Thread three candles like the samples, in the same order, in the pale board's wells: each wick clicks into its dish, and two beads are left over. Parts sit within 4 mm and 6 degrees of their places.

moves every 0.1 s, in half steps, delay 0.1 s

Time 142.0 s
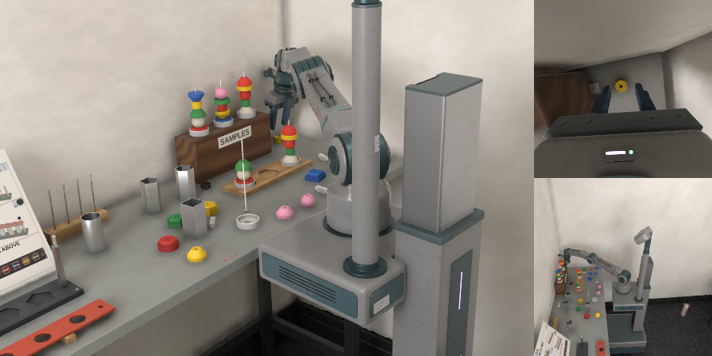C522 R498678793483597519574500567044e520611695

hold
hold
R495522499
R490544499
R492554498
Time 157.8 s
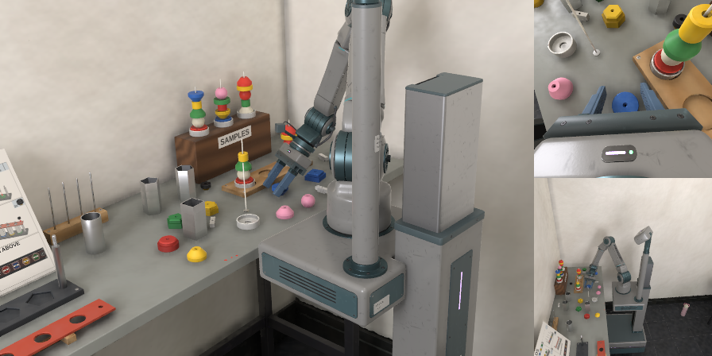C522 R490687685438574474462500592061e555565670

R500468500508500482500
R500474500512500472500
R500476500513500467500
R503474501515500466500
R503478501512500472500
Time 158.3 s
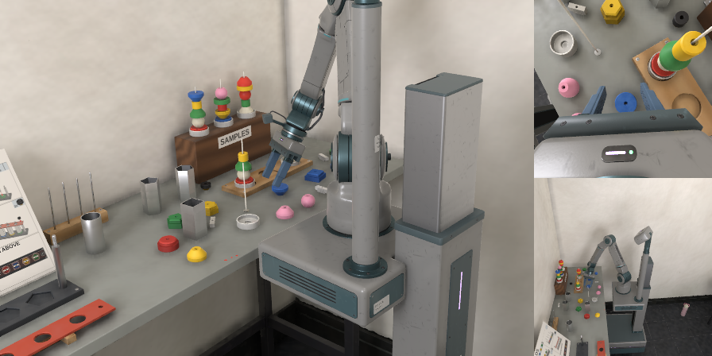C522 R490679685455588481462500592061e543555658

R501484502510500481500
R501492502505500488500
R501494502503500494500
hold
hold
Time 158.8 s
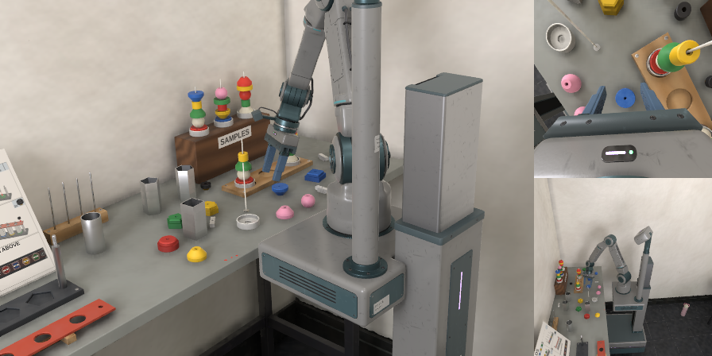C522 R491676686468594487462500592061e535549648

hold
R503502501504502491500
R506504503506506483500
R509506504508508474500
R514508508511508468500
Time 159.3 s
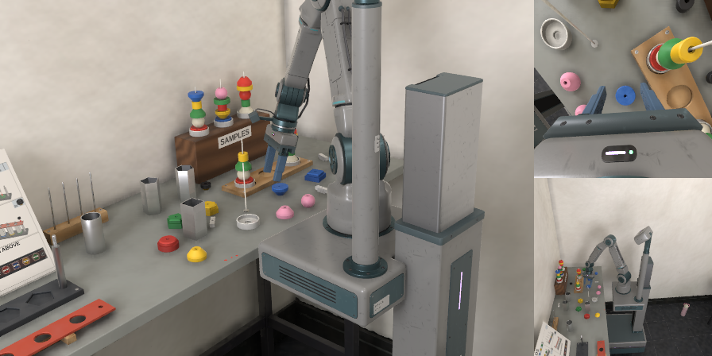C522 R491677686473596489463500593061e532549647

R514508508512510465500
R514508508512510465500
R516510507512510465500
R516512507512510465500
R513518506510510466500
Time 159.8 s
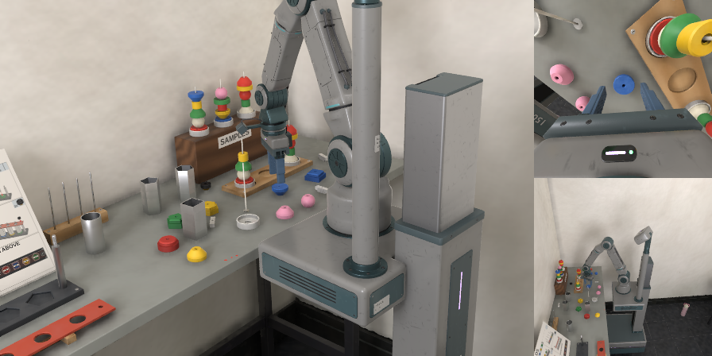C522 R496679688505600501472501596061e519549642

R511524507508508470500
R510530506506506478500
R506532503504504486500
R504524500502502492500
R502512499
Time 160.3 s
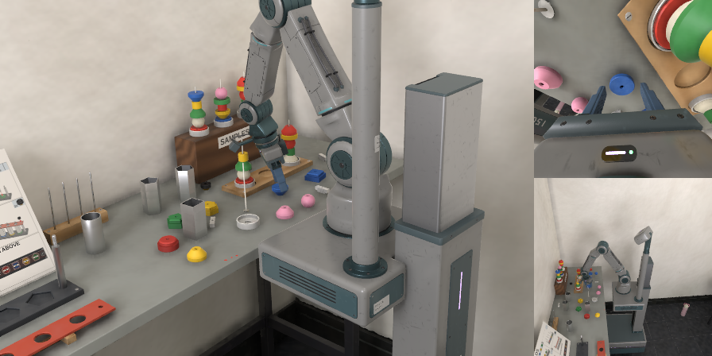C522 R498685689524597505478500598061e504554642

hold
R500500500
R500500500500500500460
R500500500500500500460
R500500500500500500460
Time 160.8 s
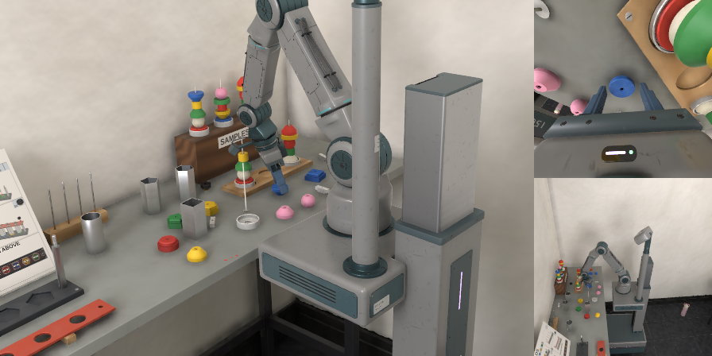C522 R498687689526596506478500598045e503555643

R500500500500500500490
R500496500500500500490
R500480500500500500490
R498456501
R490428503
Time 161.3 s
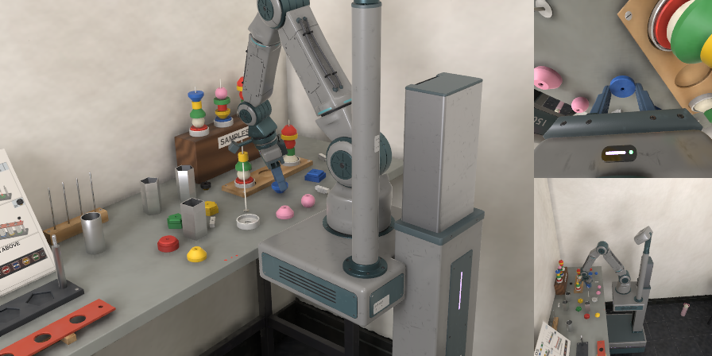C522 R498686689526596506478500598044e503555642

R481408504
R466400508
R452402514
R438412520
R424424524
